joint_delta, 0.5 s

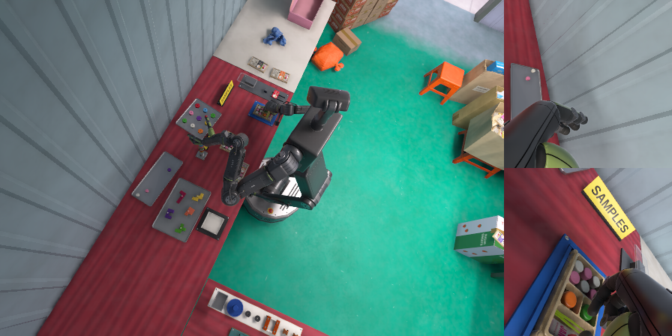R joints -11 33 -34 136 -15 -86 35, 313 -199 21, 4 -25 -97, 100 7 3, 9, tips 17 30 107, 18 64 108, 6 44 70, -10 40 62, -22 40 55. L joints 38 52 -5 139 29 -104 149, 478 325 424, 93 -33 -18, -23 -88 42, 96, tips 15 12 123, 21 -106 124, 4 -106 125, -13 -107 122, -28 -104 102. Torso joints 457. Base. Camera 52 843 1761, 7 -35 -93, -82 -55 14

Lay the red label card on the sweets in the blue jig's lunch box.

R426638677507740659531516t500489500i499511500m500500505r500500503l500500502 L500500501500500500500500 B500500500
